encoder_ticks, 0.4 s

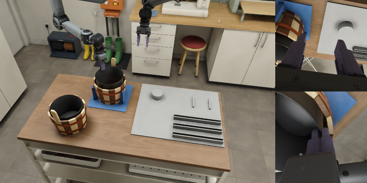R joints 0 3 -67 97 -10 -88 113, 195 123 198, 6 9 -99, -58 -81 -11, 5. L joints -60 72 -73 133 78 -17 37, -33 336 292, 43 6 -90, -14 99 1, 52. Torso joints 757. Base. Camera 1278 740 1155, -68 -23 -69, -32 95 1
2053,2080,1284,3148,1930,1045,3336,5,1364,2863,1220,3557,2938,1854,2467,52,757,0,0,2048

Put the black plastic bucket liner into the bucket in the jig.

2063,2084,1271,3104,1940,1094,3339,0,1364,2863,1220,3557,2938,1854,2467,52,758,0,0,2048
